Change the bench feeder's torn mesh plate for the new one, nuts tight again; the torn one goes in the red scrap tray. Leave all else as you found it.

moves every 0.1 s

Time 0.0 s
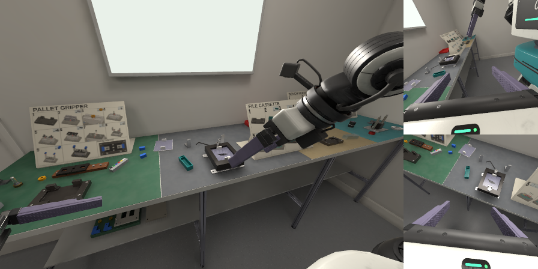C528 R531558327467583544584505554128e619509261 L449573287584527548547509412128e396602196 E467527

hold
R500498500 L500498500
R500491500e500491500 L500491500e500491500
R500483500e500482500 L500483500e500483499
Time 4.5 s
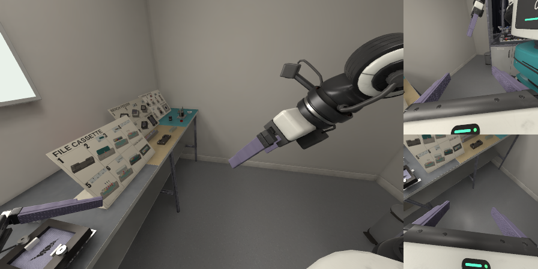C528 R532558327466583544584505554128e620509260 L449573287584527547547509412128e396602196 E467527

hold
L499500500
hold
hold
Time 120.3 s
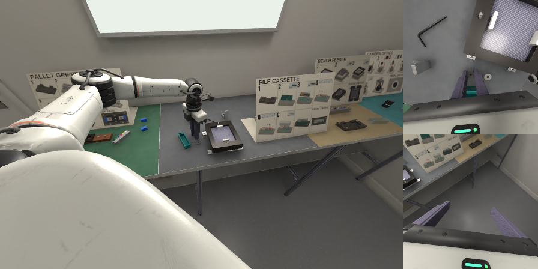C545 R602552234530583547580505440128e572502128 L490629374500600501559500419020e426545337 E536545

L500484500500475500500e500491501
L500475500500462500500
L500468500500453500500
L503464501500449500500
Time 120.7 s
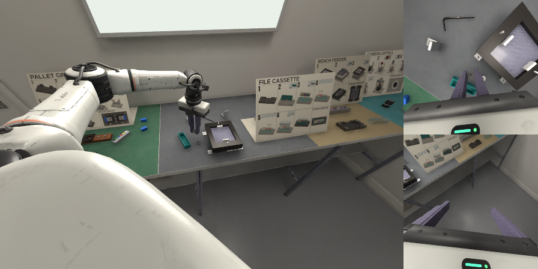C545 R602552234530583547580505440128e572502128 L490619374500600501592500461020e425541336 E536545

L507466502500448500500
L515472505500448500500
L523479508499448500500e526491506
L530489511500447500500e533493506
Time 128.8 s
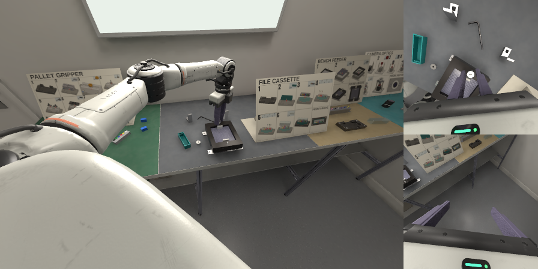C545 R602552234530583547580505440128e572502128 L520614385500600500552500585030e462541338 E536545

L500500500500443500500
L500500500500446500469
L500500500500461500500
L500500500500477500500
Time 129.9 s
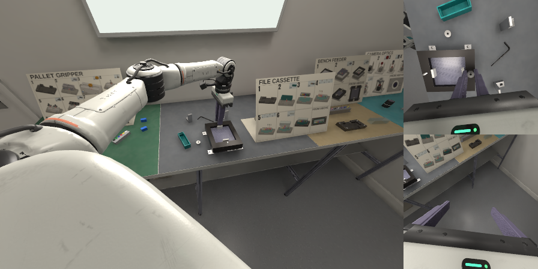C545 R602552234530583547580505440128e572502128 L520614385500600500470500595020e462541338 E536545

hold
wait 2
L500498500500521500500
L500498500500543500500
L500498500500553500500
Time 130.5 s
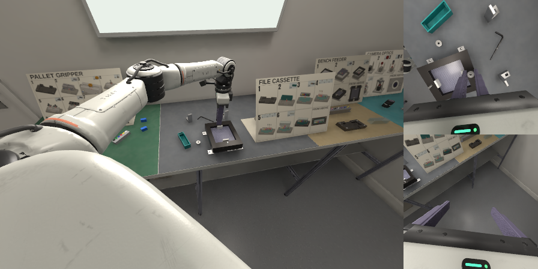C545 R602552234530583547580505440128e572502128 L520614385500600500512500599020e462541338 E536545

L500498500500556500500
L500498500500558500500
L500498500500559500500
L500498500500559500500
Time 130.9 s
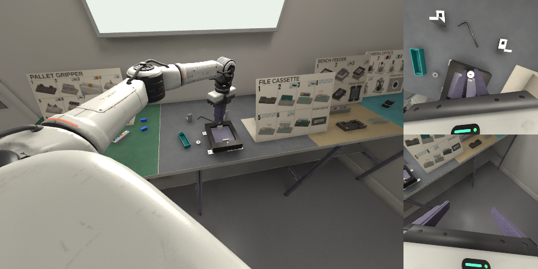C545 R602552234530583547580505440128e572502128 L520614385500600500584500554020e462542338 E536545

L500498500500558500500
L500498500500558500500
L500498500500559500500
L500498500500559500500
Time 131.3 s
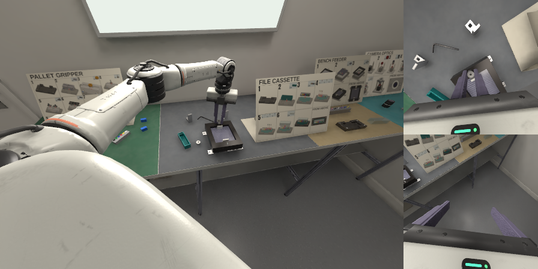C545 R602552234530583547580505440128e572502128 L520614385500600500595500468020e462542338 E536545

L500498500500559500500
L500498500500559500500
L500498500500558500500
L500498500500558500500
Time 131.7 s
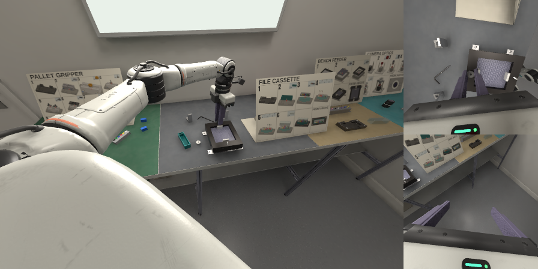C545 R602552234530583547580505440128e572502128 L520614385500600500535500406020e462542338 E536545

L500498500500559500500
L500498500500559500500
L500498500500559500500
L500498500500559500500
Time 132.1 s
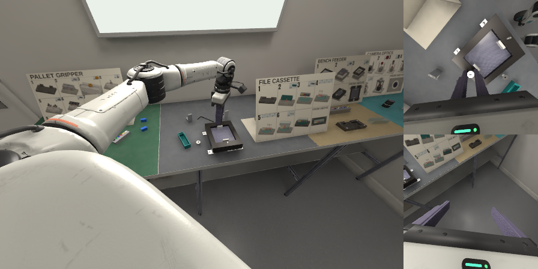C545 R602552234530583547580505440128e572502128 L520614385500600500448500415020e462542338 E536545

L500498500500558500500
L500498500500558500500
L500498500500559500500
L500498500500559500500
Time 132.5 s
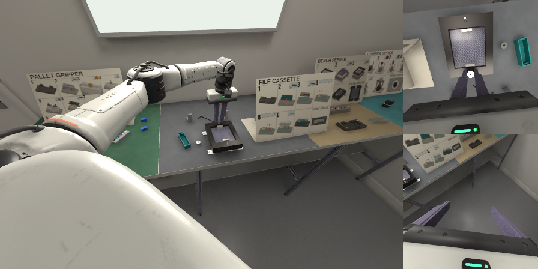C545 R602552234530583547580505440128e572502128 L520615385500600500401500487020e462543338 E536545

L500498500500558500500
L500498500500555500500
L500498500500548500510e500496500
L500498500500529500500
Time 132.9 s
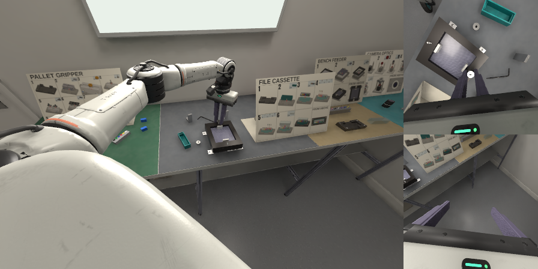C545 R602552234530583547580505440128e572502128 L520615385500600500419500559021e462542338 E536545

L500498500500510500500
hold
L500501499500497500500
L500501500500479500500
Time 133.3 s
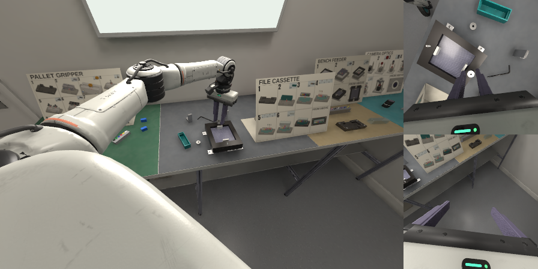C545 R602552234530583547580505440128e572502128 L520614385500600500418500557030e462542338 E536545

L499501500500460500500
L500501500500450500500
L500500500500446500500
L500500500500444500500
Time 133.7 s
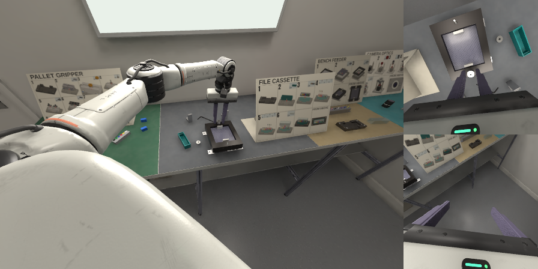C545 R602552234530583547580505440128e572502128 L520614385500600500401500484030e462542338 E536545

L500500500500443500500
L500500499500443500500
L500500499500443500500
L500500500500443499500
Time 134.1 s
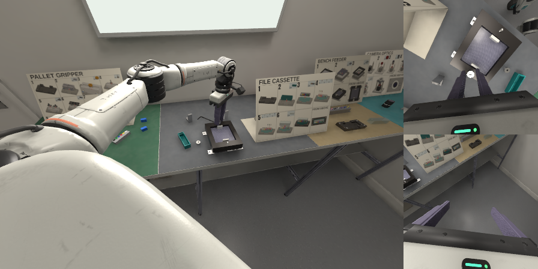C545 R602552234530583547580505440128e572502128 L520614385500600500449500414030e462542338 E536545

L500500500500444499500
L499500500500444500500
L500500500500443500500
L501500500500443500500
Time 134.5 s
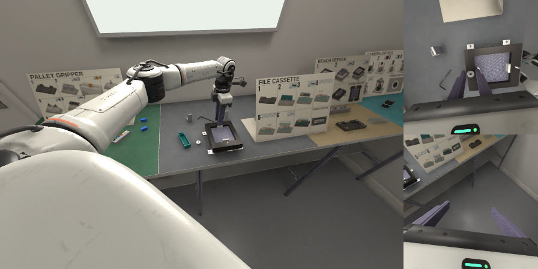C545 R602552234530583547580505440128e572502128 L520614385500600500532500405030e462542338 E536545

L500500500500443500500
L500499500500444500500e500496500
L500499500500444500500
L500500500501443500500
